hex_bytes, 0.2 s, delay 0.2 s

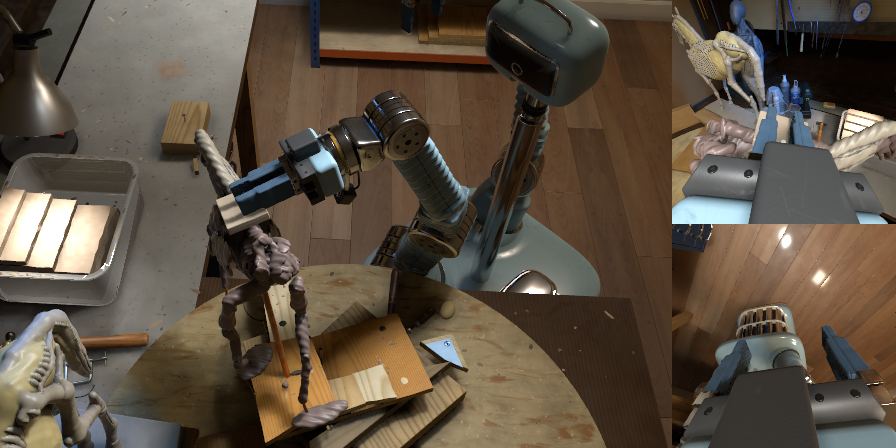R 225 1017 1424, 0 100 0, 74 0 67, 94. L -108 695 582, -89 19 -41, -37 22 91, 20. Camera 1933, 1 79 61, 100 -2 0

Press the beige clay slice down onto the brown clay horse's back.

7FF7FB7FF8008008000008477E475F80D80D8035DD
